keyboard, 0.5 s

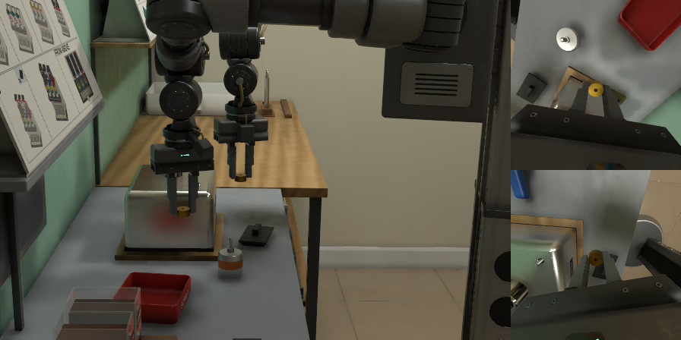R -25 450 1652, 0 100 0, 95 0 32, 25. L -129 452 1402, 1 100 0, -95 1 -32, 26. Base. Camera 1333, 0 26 97, 100 -2 0

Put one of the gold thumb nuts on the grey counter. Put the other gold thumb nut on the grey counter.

R> d19 f86 w1 e14 x10 L> a7 f85 s23 e14 x10
